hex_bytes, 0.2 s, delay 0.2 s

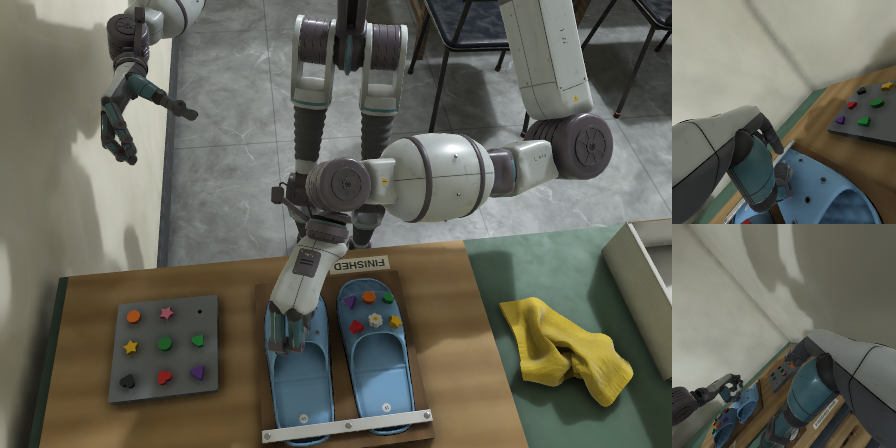R -299 715 682, 75 25 -61, -61 -9 -79, 119, tips 21 -14 152, 30 130 154, 6 130 155. L -32 779 306, -1 92 -39, 32 37 87, 7, tips 23 -40 129, 26 -80 135, 9 -55 93. Base. Camera 875, 3 83 56, 100 -4 0

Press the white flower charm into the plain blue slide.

800800800800800800000800800800800800800800800800800800800800800800E20807818821800800800800800800800800800
